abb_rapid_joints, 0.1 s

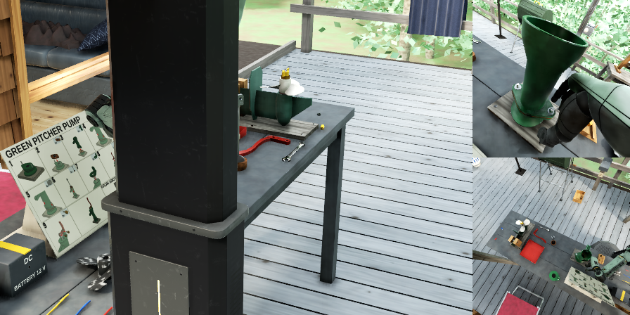R joints -65 23 59 -32 -104 146, 399 370 891, 23 5 -97, 20 -98 0, 44, tips 20 13 147, 19 100 148, 8 52 89, -13 48 80. Torso joints 843. Base. Camera -1212 -683 1761, 82 42 -38, 46 -89 1
MoveAbsJ [-65.0,22.8,58.6,-31.9,-104.1,146.4], vmax, fine, tool0;
g_MoveTo 44.4;
Set_thumb [19.9,12.6,147.2];
Set_index [19.4,100.0,148.1];
Set_middle [7.7,52.3,89.4];
Set_ring [-13.3,48.2,79.9];
Set_torso [842.9];
Set_base [0.0,0.0,0.0];

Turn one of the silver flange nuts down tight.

MoveAbsJ [-65.0,22.8,58.4,-31.9,-103.9,146.4], vmax, fine, tool0;
g_MoveTo 45.0;
Set_thumb [19.8,11.9,147.1];
Set_index [19.5,99.9,148.1];
Set_middle [7.5,52.5,89.0];
Set_ring [-13.3,48.2,80.0];
Set_base [-0.1,0.0,0.0];
